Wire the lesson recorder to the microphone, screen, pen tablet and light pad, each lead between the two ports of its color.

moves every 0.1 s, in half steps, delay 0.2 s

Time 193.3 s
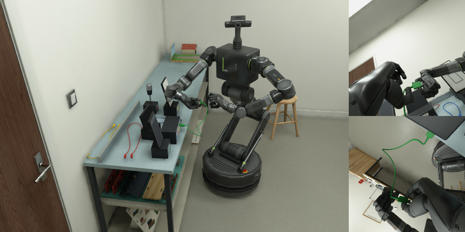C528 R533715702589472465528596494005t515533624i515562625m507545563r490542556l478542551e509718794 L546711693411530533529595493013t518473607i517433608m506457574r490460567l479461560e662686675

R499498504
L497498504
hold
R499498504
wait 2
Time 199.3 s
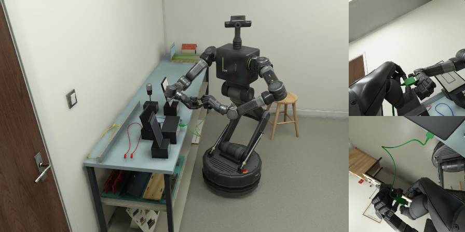C528 R533715702589471465528596494017t515524624i515569625m507544574r490540566l478539559e509718794 L536714696417533544531594488005t518468607i518441608m506455563r490457556l478458551e649687673

R467456490483494525500
R465450489480494529500
R469450492478494528500
R471450494478494528500
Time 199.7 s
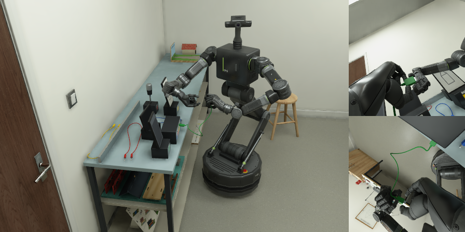C528 R529710700593480470517598486017t515524624i515569625m507544574r490540566l478539559e507712792 L541712695417533544531594488005t518468607i518441608m506455563r490457556l478458551e655686673

R472450497480494529500
R472450497480494529500
R474450497481494527500
R474450495479494526500
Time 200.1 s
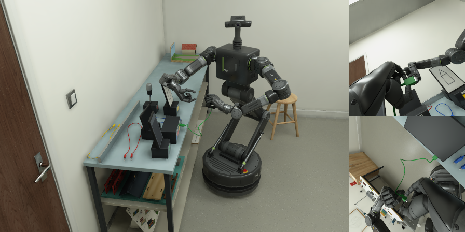C528 R522699698597497477496595470017t515524624i515569625m507544574r490540566l478539559e503700788 L541712695417533544531594488005t518468607i518441608m506455563r490457556l478458551e655686673

R477450493479494526500
R479452492480494529500
R482452490480492529500
R480452486478492528500
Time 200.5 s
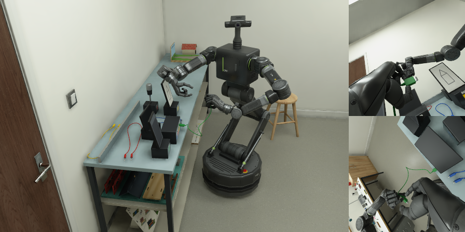C528 R517691697597513481480588456017t515524624i515569625m507544574r490540566l478539559e502692786 L541712695417533544531594488005t518468607i518441608m506455563r490457556l478458551e655686673

R480458486481494523500
R483466491486496518500
R491478496492498511500
hold
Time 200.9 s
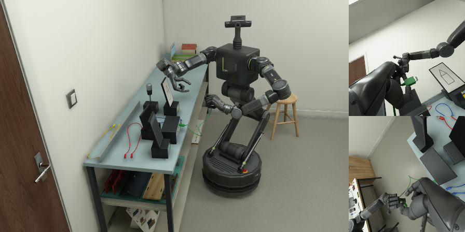C528 R513684694595526483469578445017t515524624i515569625m507544574r490540566l478539559e502685784 L541712695417533544531594488005t518468607i518441608m506455563r490457556l478458551e655686673

R500496502
hold
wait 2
B505504498
B514511495
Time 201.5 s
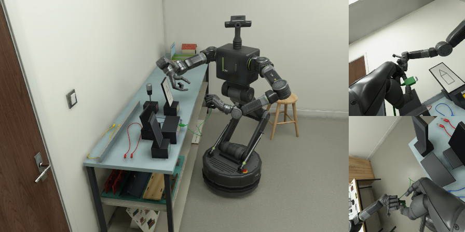C528 R513682693594528483467575443017t515524624i515569625m507544574r490540566l478539559e502682783 L541712695417533544531594488005t518468607i518441608m506455563r490457556l478458551e655686673

B524519492
B532526489
B540532486
B546537484
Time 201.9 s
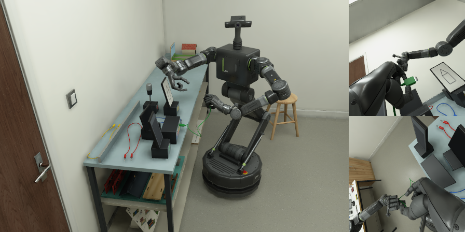C528 R510681689594528481466575443017t515524624i515569625m507544574r490540566l478539559e501682778 L539712691417533545531594487005t518468607i518441608m506455563r490457556l478458551e652686666

B549539483
R500498502500500502500 B551540482
B551540482
B548538483
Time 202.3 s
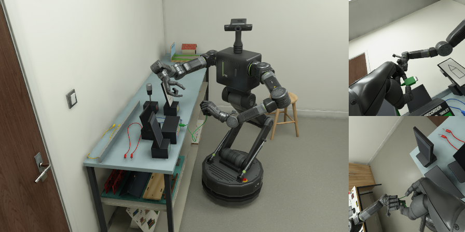C528 R502682668593528477464575445017t515524624i515569625m507544574r490540566l478539559e498682759 L531712668419533549530594487005t518468607i518441608m506455563r490457556l478458551e643686640

B544535484
B538530487
B530524489
B521517493
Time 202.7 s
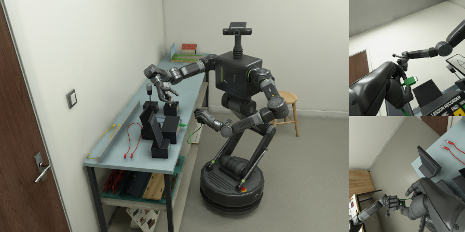C528 R492682647592529473460575447017t515524624i515569625m507544574r490540566l478539559e492682739 L521713646422533553530594485005t518468607i518441608m506455563r490457556l478458551e632686613

B511509496
R504496509
hold
hold
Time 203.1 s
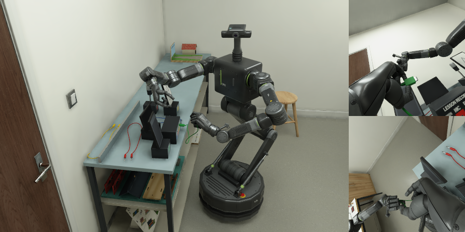C528 R487682638591529471459575448017t515524624i515569625m507544574r490540566l478539559e489682730 L515712636423533555529594485005t518468607i518441608m506455563r490457556l478458551e626685600

hold
hold
hold
hold
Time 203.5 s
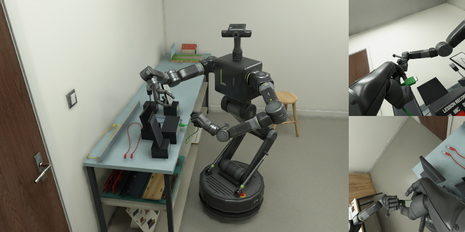C528 R487682639591529470459575448017t515524624i515569625m507544574r490540566l478539559e489682730 L516712637423533555529594484005t518468607i518441608m506455563r490457556l478458551e626686600

hold
hold
hold
R498498502498500502500 L491490486502500492500
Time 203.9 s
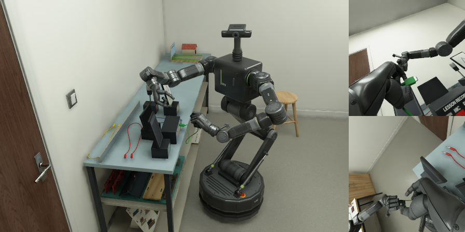C528 R487682638591529470459575448017t515524624i515569625m507544574r490540566l478539559e489682729 L516712636423533555529594484005t518468607i518441608m506455563r490457556l478458551e626686600

R496500499497498506500 L482482468501500482500
R494500499496498509500 L473476452503502472500
R494500497494498511500 L468478447505502464500
R492500498493498513500 L466478446505500462500
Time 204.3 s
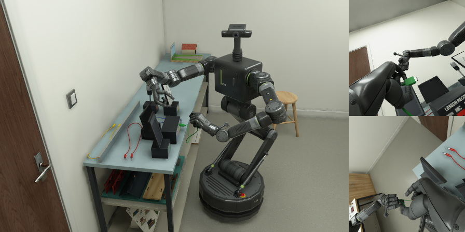C528 R487682638591531471458573447017t515524624i515569625m507544574r490540566l478539559e489682729 L513711632426538556537592485005t518468607i518441608m506455563r490457556l478458551e624681599

R492502498493498513500 L464484452508500461500
R492502498494498511500 L467492459510500461500
R493502497494498511500 L470498468512500461500
R493502497493498513500 L470502474513498464500
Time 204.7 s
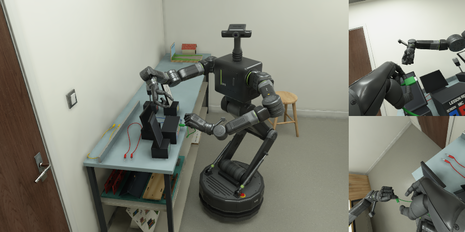C528 R485683637588537470453567443017t515524624i515569625m507544574r490540566l478539559e489682729 L507708621439553559560580490005t518468607i518441608m506455563r490457556l478458551e617671600

R493500497493498513500 L471508482515496464500
R492502498494498511500 L471514490515496464500
R492502498492496511500 L472518497517494465500
R494502499492496511500 L473522505519492465500
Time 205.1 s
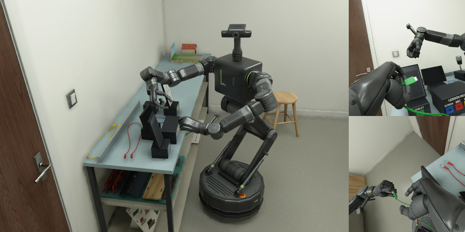C528 R483684635585543470448560439017t515524624i515569625m507544574r490540566l478539559e489681729 L501710615453561564578562498005t518468607i518441608m506455563r490457556l478458551e607665602

R493502497493498513500 L473524511521492467500
R493502497493498513500 L474526519522490470500
R492502498493498513500 L475528524522486472500e462494515
R494502499494498511500 L478530530522482472500
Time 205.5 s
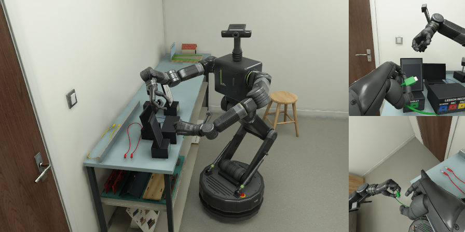C528 R481685634582549470445553435017t515524624i515569625m507544574r490540566l478539559e489682729 L496715616465561571591541510005t518468607i518441608m506455563r490457556l478458551e599664605

R494502499494498511500 L479526537521480474500
R493504497494498511500 L482526541519476475500
R493502497493498513500 L483520544516472479500
R494502497493498513500 L490514543514470480500
